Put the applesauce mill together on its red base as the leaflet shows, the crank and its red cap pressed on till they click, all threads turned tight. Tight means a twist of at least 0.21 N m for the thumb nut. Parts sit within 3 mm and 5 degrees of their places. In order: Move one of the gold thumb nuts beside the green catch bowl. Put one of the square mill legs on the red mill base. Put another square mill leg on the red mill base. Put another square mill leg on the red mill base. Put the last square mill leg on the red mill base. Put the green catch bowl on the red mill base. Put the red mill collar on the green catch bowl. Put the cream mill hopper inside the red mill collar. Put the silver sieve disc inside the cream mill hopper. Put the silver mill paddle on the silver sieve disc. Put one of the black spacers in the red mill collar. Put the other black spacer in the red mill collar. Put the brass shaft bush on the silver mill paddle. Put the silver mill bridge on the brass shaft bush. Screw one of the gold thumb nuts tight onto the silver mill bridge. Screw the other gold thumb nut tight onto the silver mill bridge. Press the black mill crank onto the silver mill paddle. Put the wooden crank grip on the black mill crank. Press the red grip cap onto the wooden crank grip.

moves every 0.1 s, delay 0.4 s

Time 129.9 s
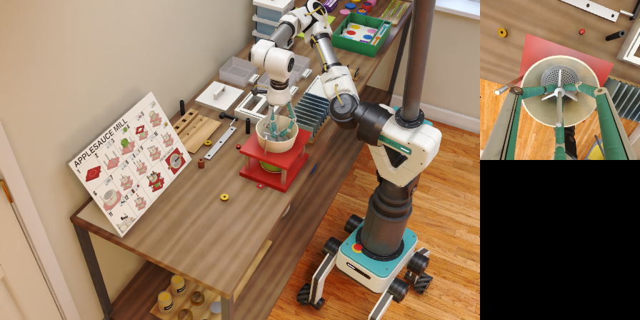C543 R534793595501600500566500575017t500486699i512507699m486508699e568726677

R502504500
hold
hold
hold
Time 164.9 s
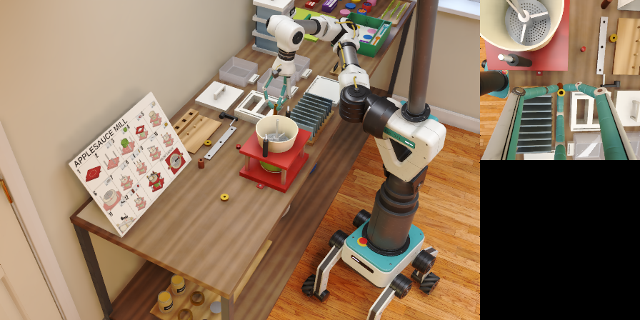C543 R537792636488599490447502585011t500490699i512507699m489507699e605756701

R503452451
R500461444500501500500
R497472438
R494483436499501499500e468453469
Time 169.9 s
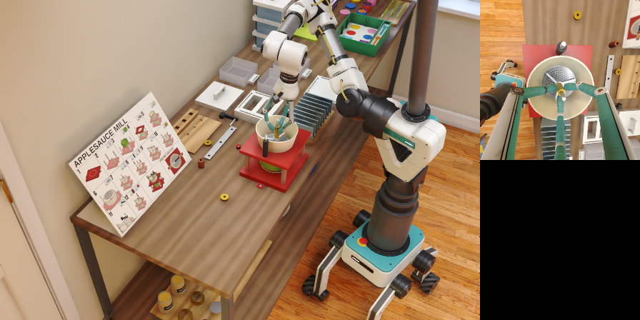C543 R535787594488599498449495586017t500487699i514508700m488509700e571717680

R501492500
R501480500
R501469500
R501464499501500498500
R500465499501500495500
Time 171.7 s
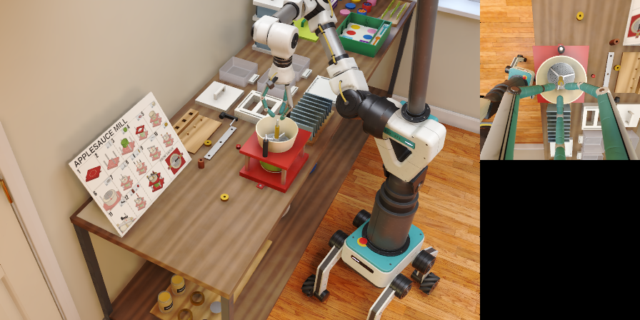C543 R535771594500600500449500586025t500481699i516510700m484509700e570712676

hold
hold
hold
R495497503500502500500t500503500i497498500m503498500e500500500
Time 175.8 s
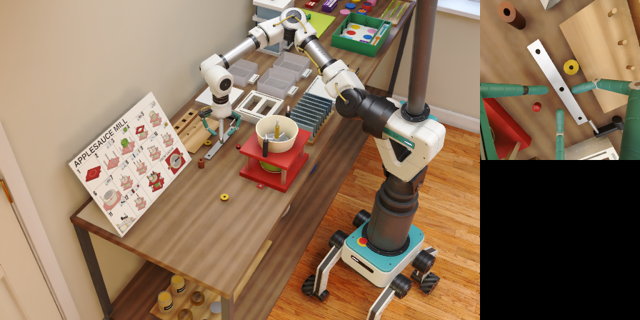C543 R485831627500600500499500600048t500470668i526515668m474515667e553735681

R501516498
R501520498
R501518499
R501511499
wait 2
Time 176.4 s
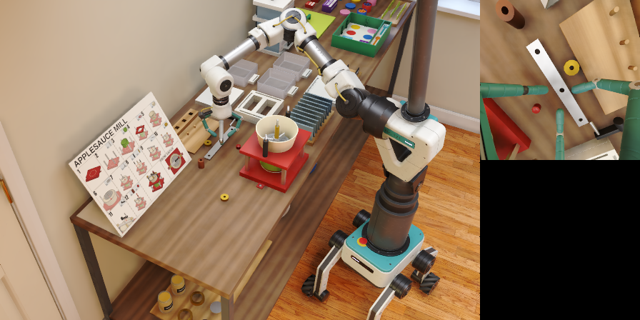C543 R486833627500600500499500600048t500470668i526515668m474515667e553736681

hold
hold
Rt500503500i498499499m503499500
R501499500t500505500i496498499m504497500
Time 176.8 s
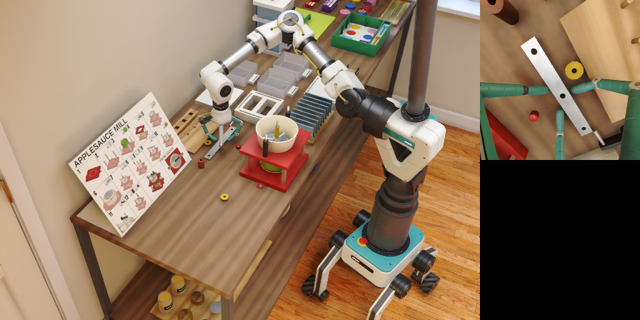C543 R485838626500600500499500600048t500470668i526515668m474515667e551737681

Rt500505500m504497500
Rt500505500i496497500m504497500
Rt500505500i496497500m504498500
R502499500t500505500i496498500m504498500
Rt500501500i501500500m504498500
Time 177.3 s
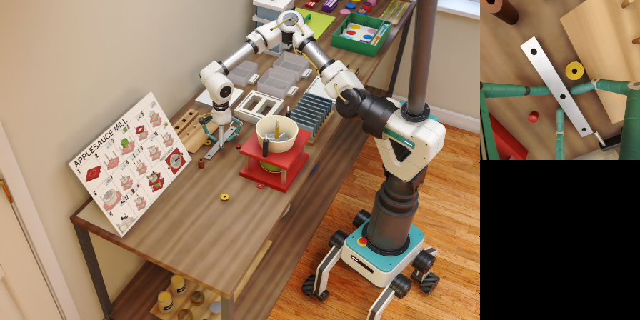C543 R485839626500600500499500600041t500474668i524514667m477513667e551737681

Rt500499500m505498500
Rm505498500
Rm505498500
Rm505498500
Ri499500500m505498500
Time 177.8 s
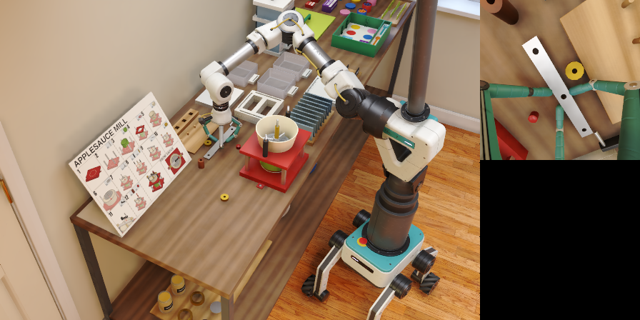C543 R485839626500600500499500600033t500478668i522513668m482510668e551737681

Rm506498499
Rt500502499i497500499m503500498
Rt500504498i494498497m505498496
R501493500t500506497i492496496m506498495
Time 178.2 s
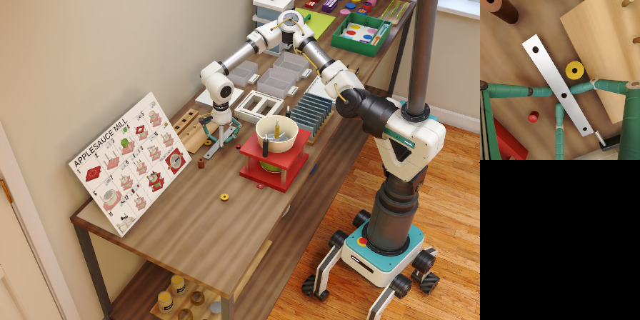C543 R486839626500600500499500600031t500478668i524513668m485508669e551737681

R502480500t500504498m506498496
R504463498t500502499
R510448495
R517439491
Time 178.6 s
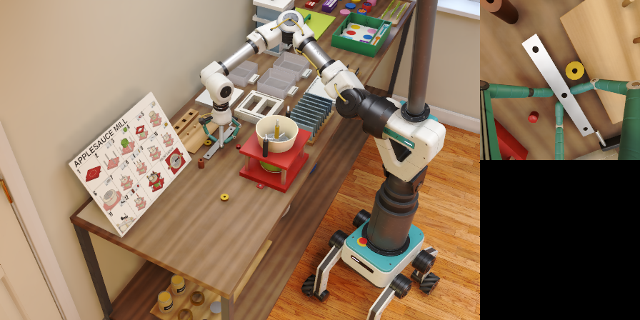C543 R485839626500600500499500600028t500481666i523513667m487506667e551737681

R524436488
R529436484
R533438481
R535440478
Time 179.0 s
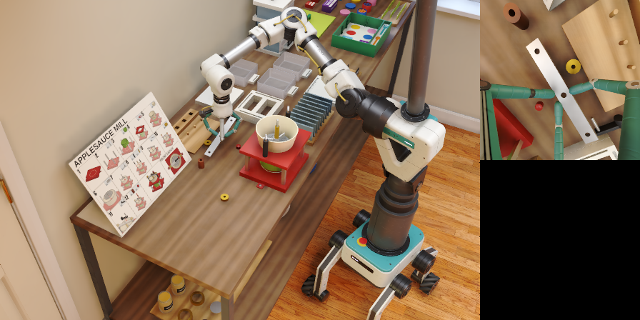C543 R487828626500600500499500600025t500483665i523512667m487505666e554734681

R536441476
R537443474
R538445472
R541450470
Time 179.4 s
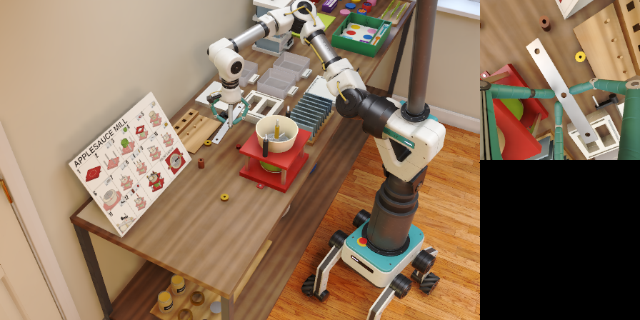C543 R495808620500600500499500600025t500483665i523512667m487505666e560727681

R545455468
R550462466e513479491
R555469466e515479491
R556478467e514482492
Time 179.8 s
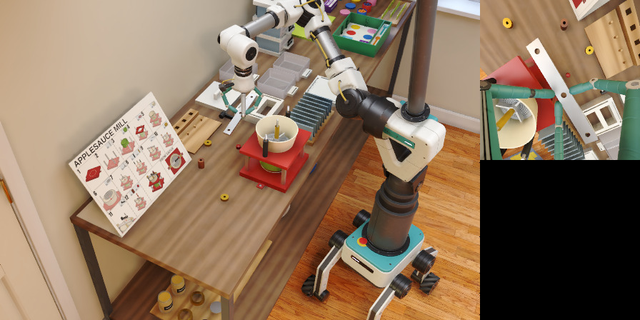C543 R507791612500600500499500600025t500483665i523512667m487505666e566720680

R554487470e505493497
R545496476e495504501
R531504485e490510504
R517507492e491510504
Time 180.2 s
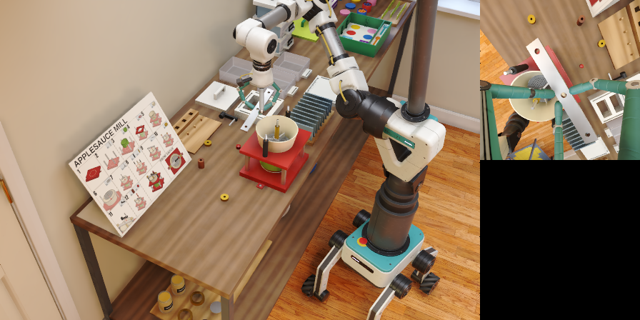C543 R522779602500600501499499600025t500483665i523512667m487505666e570712677

R508505497
hold
hold
hold
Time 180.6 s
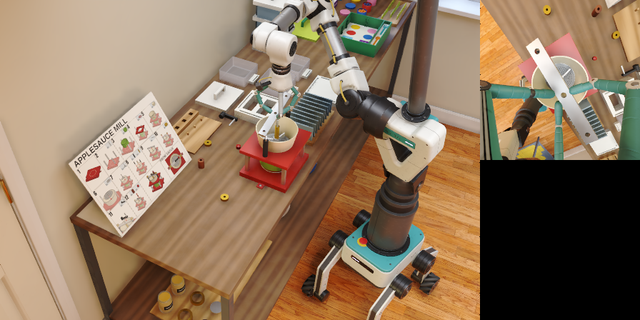C543 R535778594500600501499499600025t500483665i523512667m487505666e571710676

R501499500
hold
hold
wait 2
R502499500496501501500
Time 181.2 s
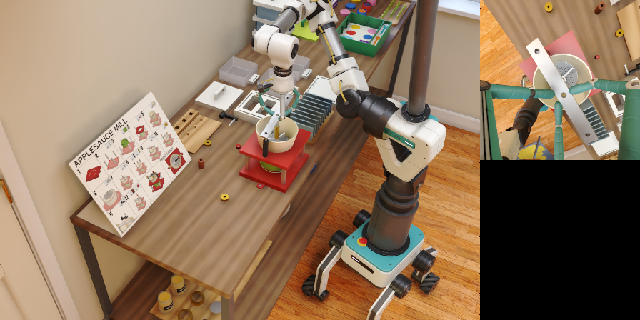C543 R536780594500600500499500600025t500483665i523512667m487505666e570712676

R503500500491501502500
R504500501487501502500
R504501501487501502500
R503503500490500502500
R502505499494500501500
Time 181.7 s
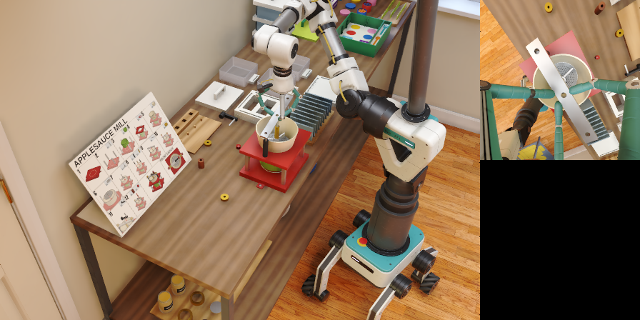C543 R536780594500600500499500600025t500483665i523512667m487505666e571712677

R502504499497500501500
hold
hold
hold
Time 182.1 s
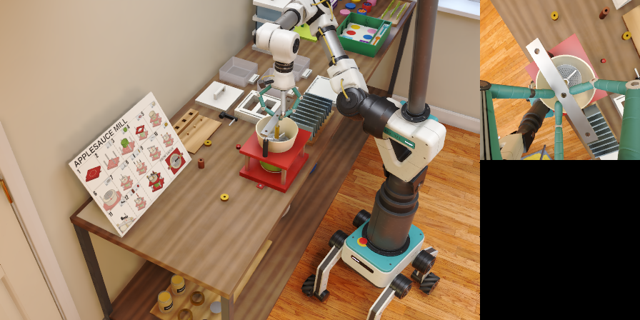C543 R536780593498599487500513599025t500483665i523512667m487505666e573722684

hold
hold
hold
R502500500
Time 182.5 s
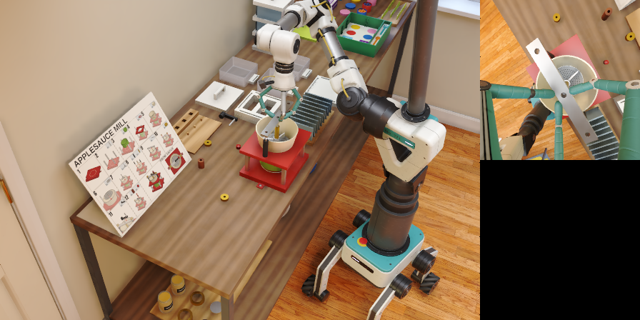C543 R536782593497599483500517599025t500483665i523512667m487505666e573724686

R502501500
R502502500499500500500
hold
R501503500
R501505500
hold
R502502500
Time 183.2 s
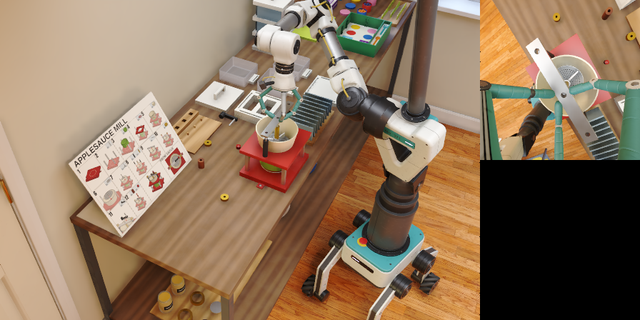C543 R537783593497599483500517599025t500483665i523512667m487505666e573725686

hold
hold
hold
R502505500
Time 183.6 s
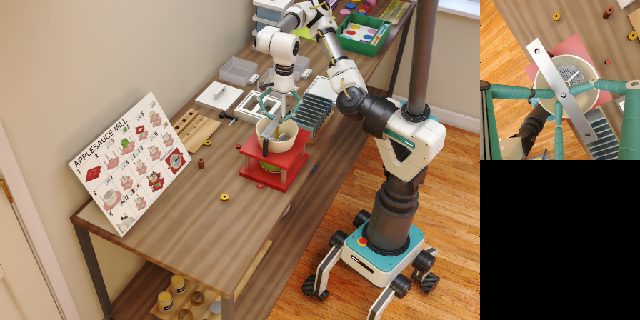C543 R536784593497598483500517598025t500483665i523512667m487504666e573726687

R502511500
R501513499
R501511499
R501507500
R502503500
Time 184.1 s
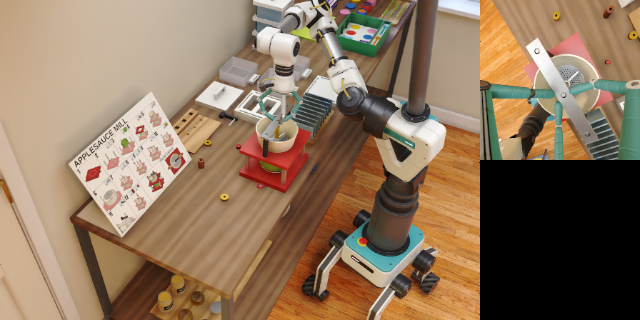C543 R537785593497598483500517598025t500483665i523512667m487504666e573726687

hold
hold
hold
hold
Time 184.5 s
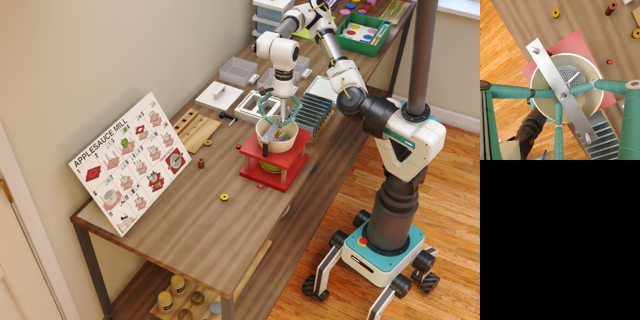C543 R537789593497598483500517598025t500483665i523512667m487504666e573728687

Rt500499500i494498498m504501499
Rt500494501i498500499m497505500
Rt500489502i502503500m489509501
Rt500489503i503503501m487510502
Ri504503501m489508501
Ri502501501m496503501
Rt500499500m499501500
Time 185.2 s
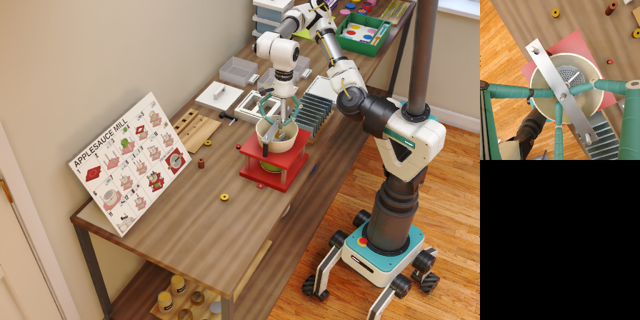C543 R537789593497598483500517598029t500479666i523512667m485506666e573728687

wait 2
R500498500
R500492500
R500481500
R501473500502500499500e500487493
R501469499506500499500
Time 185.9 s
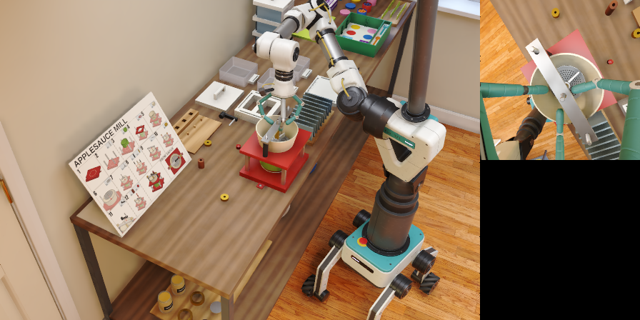C543 R537789593497598483500517598048t500470668i527515668m473515668e573728687

R501471498511500499500
R501475496514500498500
R501481496513500498500
R501488497509500498500
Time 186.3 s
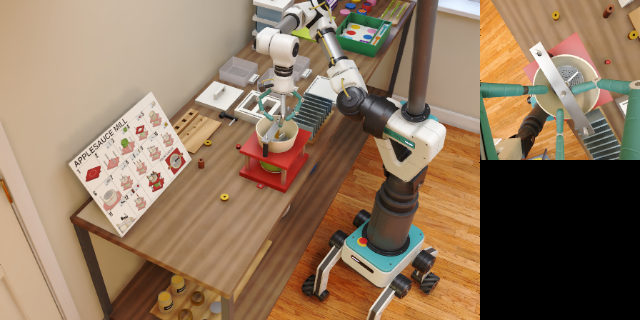C543 R536784593498599484500516599048t500470668i527515668m473515668e573726687

hold
hold
hold
hold
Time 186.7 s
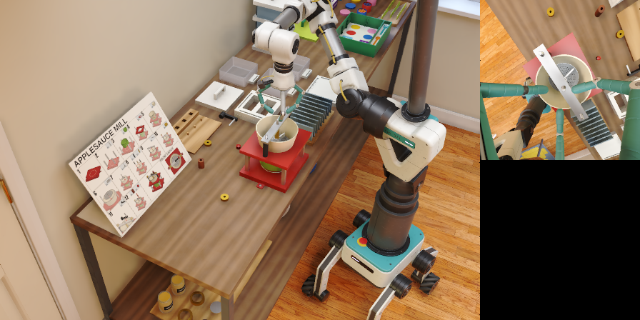C543 R536777593500600497501503600048t500470668i527515668m473515668e571714678

hold
Rt500492509i506504509m494504509
Rt500471525i524514525m477513525
Rt500450529i543525529m457525529
Rt500453519i546526519m455526519
Rt500474506i528516506
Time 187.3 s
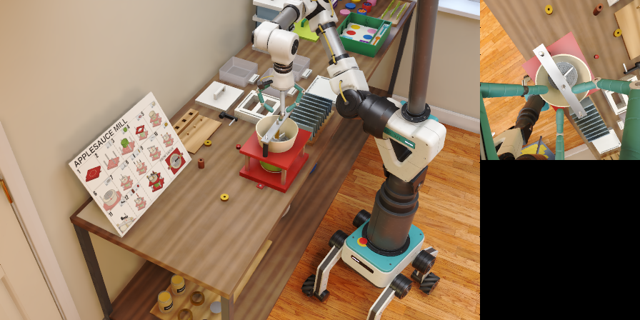C543 R536776593501600500501500600048t500470668i527515668m473515668e570711676

Rt500486500i511507500m489507500
hold
hold
R496494496t500503500i498498500m502498500
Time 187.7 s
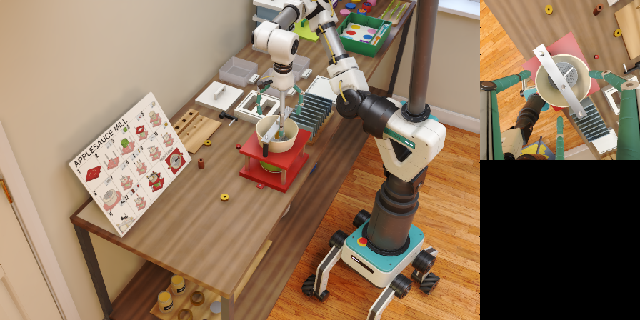C543 R536776593501600500501500600153t500418700i572542699m428542699e570711676

R490489492t500509500i493496500m507495500
R482486487500499501500t500511500i490494500m510494500
R476485483t500511500i490494500m510494500
R471486481t500511500i490494500m510494500
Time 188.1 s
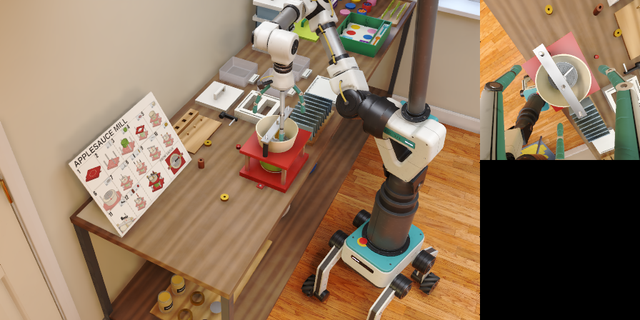C543 R536776593501600500501500600175t500404700i583548700m417548699e570711676

R468487480500499500500t500505501i494496502m507496502
R467489480500498500500t500521502i473485502m527484502
R467491481500497500500t500503499i498499499m502499499
R467494481500497501500t500499498i503502498m496502498
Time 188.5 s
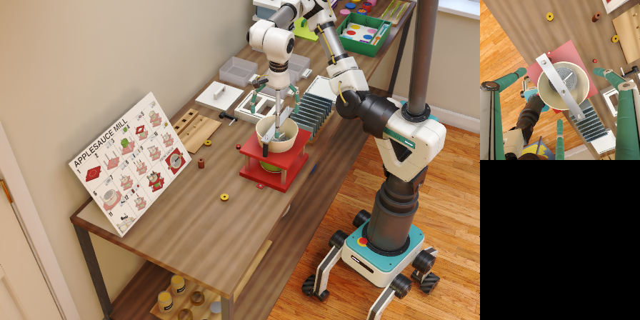C543 R531773590500600500500500600153t500417700i572542700m428541700e568708672

R466498481499497501500t500497499i506503499m494504499e480493475
R467503481499496501500t500502500i499499500m501500500e479496476
R468508481499496501500i499500500m501499500
R470514481500495501500t500503500i497498500m504498500
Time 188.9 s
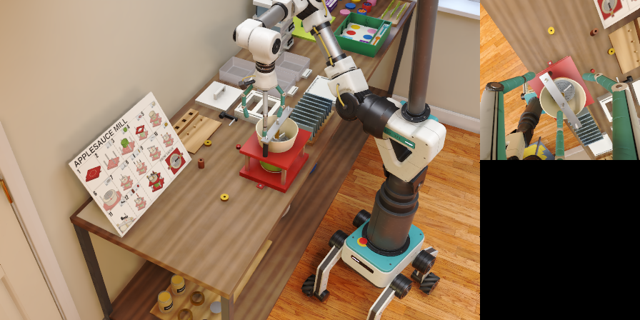C543 R521770584501600500498500600112t500434701i552530702m448530701e561704663

R472518481500494501500t500517500i480488500m520488500
R475523482500493501500t500503499i498499499m502499499
R478527483500492501500t500503499i500500499m500500499
R482530484499491501500t500503500i498499499m502499499
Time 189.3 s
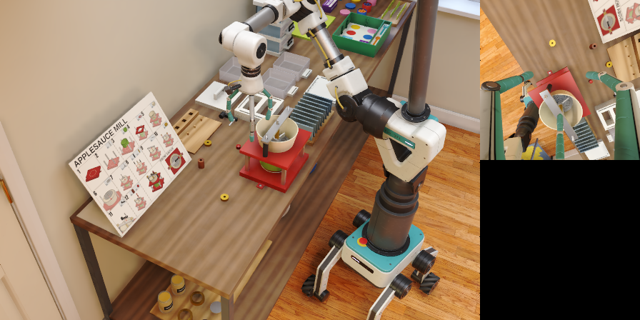C543 R510770578501600500494500600125t500430700i560534700m441534700e555702655

R484532484499491500500t500515500i481489499m519489499
R487533485499490500500t500502500i499500500m501499500
R488534485500489501500t500502500i502501500m499501500
R490535485500488501500t500505500i501500500m500500501
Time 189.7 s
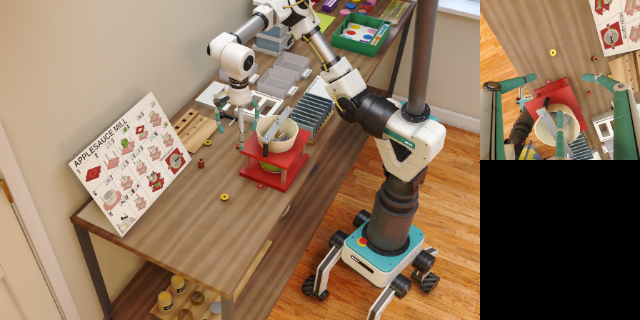C543 R501777572500600500487500599110t500437699i553530700m448530700e548702649

R492535485500487501500t500512500i490494500m509495500
R493535485499487500500t500512500i490494500m510494500
R494535486499486500500t500512500i489494500m510494500
R494536486499486500500t500512500i489494500m510494500
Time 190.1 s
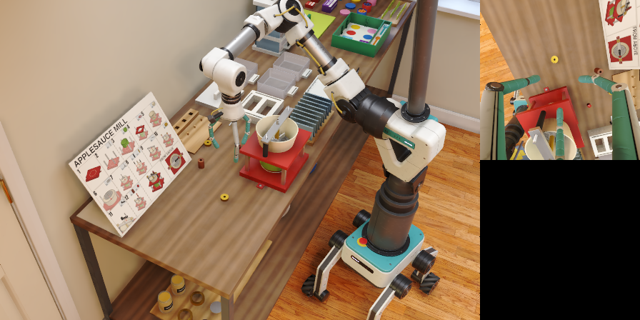C543 R495788567500600500476500597094t500445699i546527700m454526699e541706644

R494536486500486501500t500512500i489494500m511494500
R495536486500487501500t500504499i495497499m506497499
R496536486500487501500t500519495i477487493m524486493
R497536486499488500500t500503500i497498500m502499500
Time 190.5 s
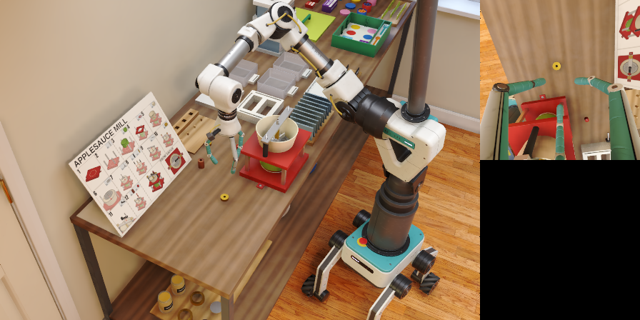C543 R492800562500600500463500593067t500461699i535520700m465520700e535709640

R497535487499489500500t500514497i483490495m517490495
R498530490t500493502i509505503m490506503
R499524494500495501500t500494502
R501515497t500491503
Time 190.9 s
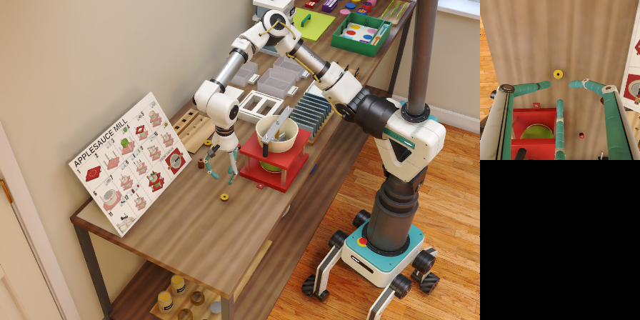C543 R490812558500600500449500586035t500475698i520512698m480511698e530713635

hold
hold
hold
hold
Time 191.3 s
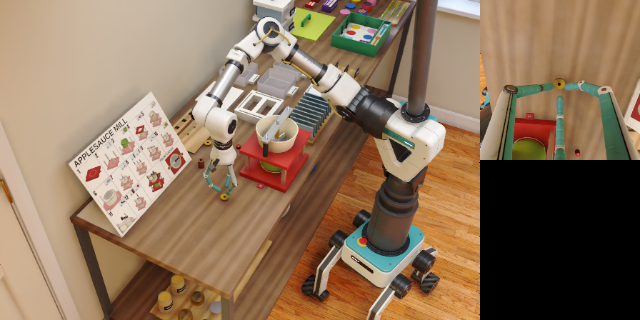C543 R489822554500600500441500581033t500476699i519511698m481511699e526717631

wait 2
R501504499500501499500
R501510499
R501514498
R501514499t500503500i498499501m502499501
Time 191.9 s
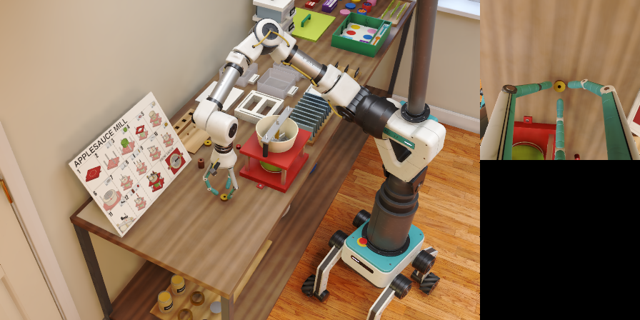C543 R489824554499600500440500580039t500474700i522513699m477513699e525718630

R502510499t500505500i497498501m504498501
R502506500t500505500i496498500m504497500
Rt500505500i495497500m505497500
Rt500505500i495497500m505497500
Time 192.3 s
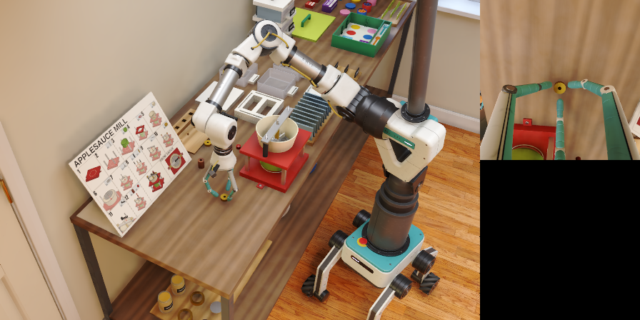C543 R489826554500600500441500580039t500474700i522513699m477513699e524719629

Rt500505500i495497500m505497500
R501499500t500501499i498499499m502499499
Rt500505498i493496497m507496497
Rt500509497i488493495m512493495
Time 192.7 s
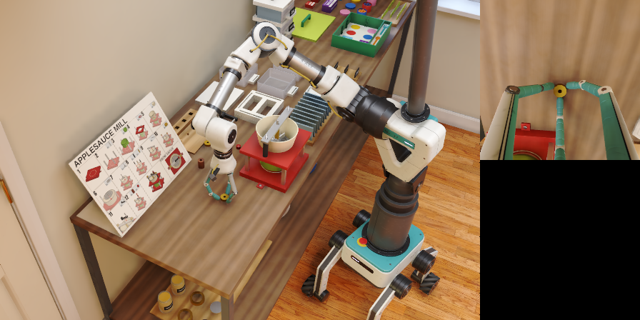C543 R489830554500600500441500581029t500480700i518510700m482511700e523720628

Rt500512497i485492495m515491495
hold
Rm515491495
Rt500510497
R502497500
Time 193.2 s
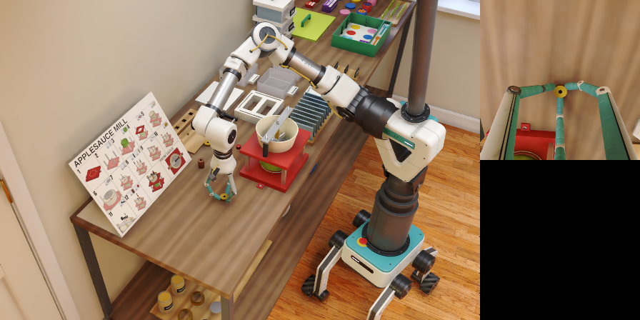C543 R489830554500600500441500581023t500483699i516509699m484509699e523720628

R502492501
R503485501500498500500
R506473504500493500500
R510462507500487500500
R514449509500478500500
R518440510500470500500
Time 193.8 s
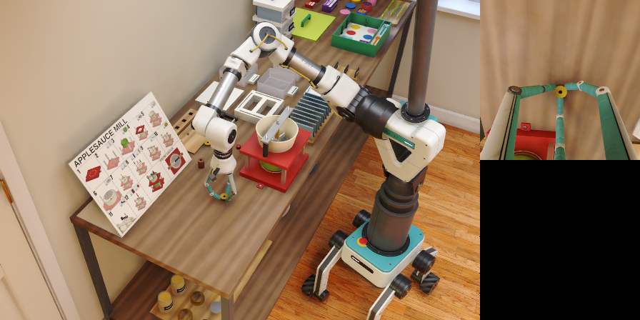C543 R489830554500600500441500581022t500483699i515509699m484509700e523720628

R521435508500464500500
R523434505500460500500
R524435502500458500500
R526436500501457500500
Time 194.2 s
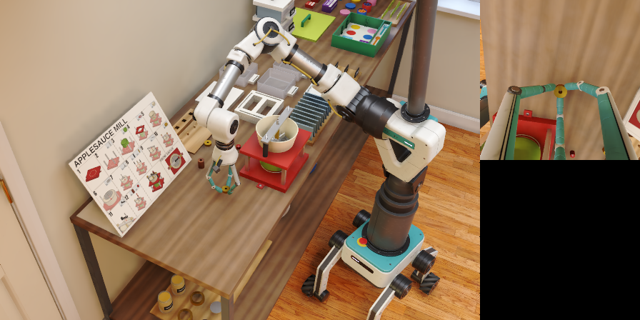C543 R491820555500600500432500573022t500483699i515509699m484509700e526717633

R529437499501456500500
R533438499501457500500
R537444505501459499500
R541452514500462499500i486494495
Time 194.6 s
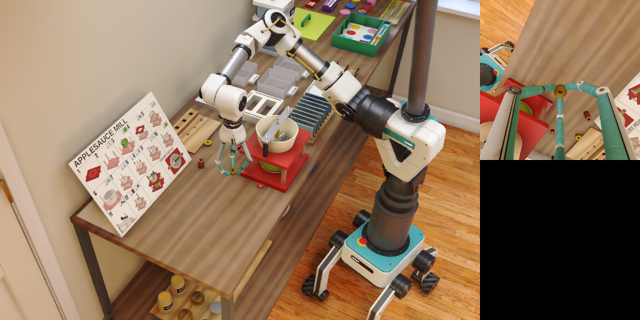C543 R497800557500600499408500539022t500483699i515509699m484509700e531714640

R542463528500466499500
R541473540500469499500
R535483545501475500500
R528492542501481500500
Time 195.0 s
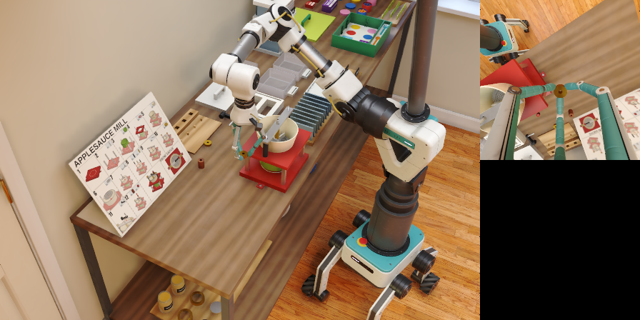C543 R507780557500600500400500493022t500483699i515509699m484509700e535711642

R519501529501488500500
R511507516
R505508507
hold
